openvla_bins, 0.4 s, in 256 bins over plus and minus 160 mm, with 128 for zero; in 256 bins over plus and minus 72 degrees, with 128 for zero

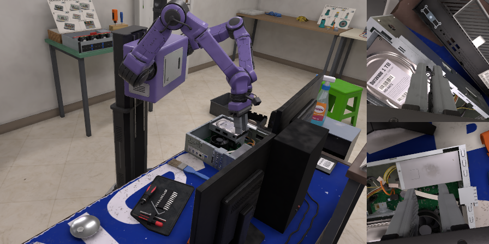R 237 30 1202, 13 94 33, -67 32 -67, 30. L 273 -26 1432, -7 87 49, 98 15 -11, 9. Base. Camera 1532, 7 -87 -49

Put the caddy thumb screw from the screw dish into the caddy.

128 128 128 128 128 128 81 128 128 128 128 128 128 17 128 128 128
